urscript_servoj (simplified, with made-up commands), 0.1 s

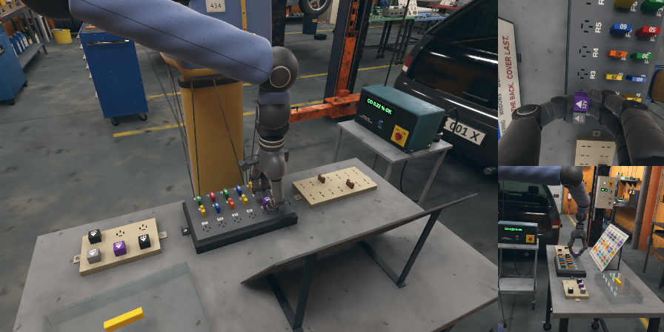R joints 93 29 -113 102 -70 -1 -18, 729 -117 91, -2 0 -100, -100 1 2, 19, tips 0 -21 175, 15 21 177, -15 20 178. Torso joints 834. Base. Camera 1257 -403 620, -75 33 -57, 40 92 0
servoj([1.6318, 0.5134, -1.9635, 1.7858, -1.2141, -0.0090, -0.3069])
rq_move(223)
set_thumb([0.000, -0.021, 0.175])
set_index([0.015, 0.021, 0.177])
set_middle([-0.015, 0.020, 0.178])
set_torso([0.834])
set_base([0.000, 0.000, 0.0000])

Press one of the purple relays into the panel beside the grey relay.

servoj([1.6241, 0.5095, -1.9688, 1.7758, -1.2108, -0.0105, -0.3293])
rq_move(248)
set_thumb([0.000, 0.005, 0.163])
set_index([0.015, 0.000, 0.169])
set_middle([-0.015, -0.001, 0.169])
set_base([0.000, 0.000, 0.0003])
